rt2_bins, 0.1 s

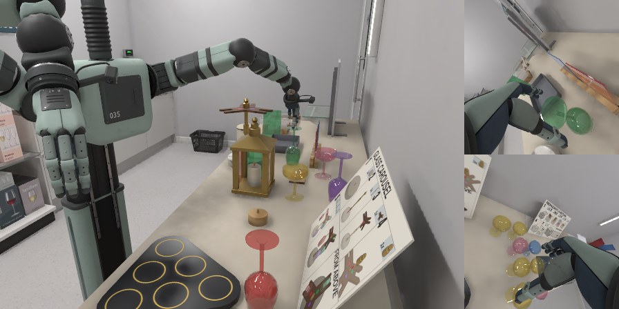R 487 -364 349, 0 0 -100, 87 -50 0, 81, tips 13 -10 103, 18 89 104, 3 90 105, -11 90 102. L 393 668 188, 0 2 -100, 29 -96 -2, 81, tips 12 9 104, 20 -87 105, 5 -88 105, -8 -34 56. Base. Camera 882 -578 513, -52 79 -33, 84 54 -1

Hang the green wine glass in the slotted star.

0 128 128 128 128 128 128 0 128 128 128 128 128 128 128 128 128 128 128 128 128 128 124 128 128 128 23 128 125 128 128 131 128 128 130 128 128 128 128 128 128 128
